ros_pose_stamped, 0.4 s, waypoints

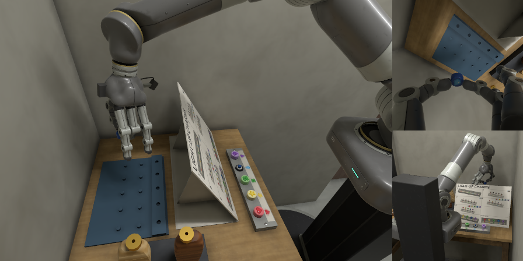R 784 -6 1046, 17 15 -97, -69 72 -1, 22, tips 0 -25 158, 30 95 176, 0 20 160, -30 95 176. Base. Camera 559 452 1451, 2 -77 -64, -100 -6 4
pose: {position: {x: 0.7841, y: -0.0058, z: 1.0459}, orientation: {x: -0.372, y: 0.921, z: 0.037, w: 0.107}}
gripper: {position: 0.0219}
thumb: {thumb_x: 0.0000, thumb_y: -0.0249, thumb_z: 0.1579}
index: {index_x: 0.0303, index_y: 0.0946, index_z: 0.1759}
middle: {middle_x: 0.0000, middle_y: 0.0203, middle_z: 0.1600}
ring: {ring_x: -0.0303, ring_y: 0.0952, ring_z: 0.1760}
base: {forward: 0.0000, left: 0.0000, turn_left: 0.000}

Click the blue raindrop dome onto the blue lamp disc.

pose: {position: {x: 0.6752, y: -0.0199, z: 1.1377}, orientation: {x: -0.366, y: 0.924, z: 0.038, w: 0.104}}
gripper: {position: 0.0074}
thumb: {thumb_x: 0.0000, thumb_y: -0.0178, thumb_z: 0.1546}
index: {index_x: 0.0303, index_y: 0.0946, index_z: 0.1760}
middle: {middle_x: 0.0000, middle_y: 0.0088, middle_z: 0.1545}
ring: {ring_x: -0.0303, ring_y: 0.0958, ring_z: 0.1758}
base: {forward: -0.0002, left: 0.0000, turn_left: 0.000}
